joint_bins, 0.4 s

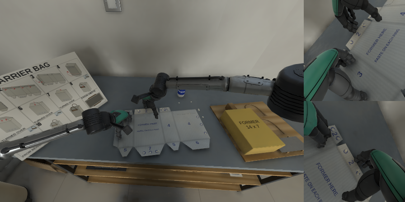R joints 100 23 -106 88 69 -55 41, 553 1 37, -14 -16 -98, 83 51 -20, 82, tips 15 0 124, 20 98 125, 4 95 125, -13 95 122, -28 96 107. L joints 56 58 -70 124 31 -62 53, 470 128 15, 2 0 -100, -95 31 -2, 82, tips 15 3 124, 21 -94 125, 4 -94 125, -12 -95 121, -27 -96 107. Torso joints 194. Base. Head 0 34. Camera 168 -1 493, 71 0 -70, 0 -100 0

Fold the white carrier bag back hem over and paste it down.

130 135 126 145 121 125 140 179 128 128 128 128 126 128 128 128 128 128 128 128 128 128 128 128 128 128 128 128 128 128 184 128 127 127 128 128 128 128 128 128 128 128 128 128 128 128 128 128 128 128 128 128
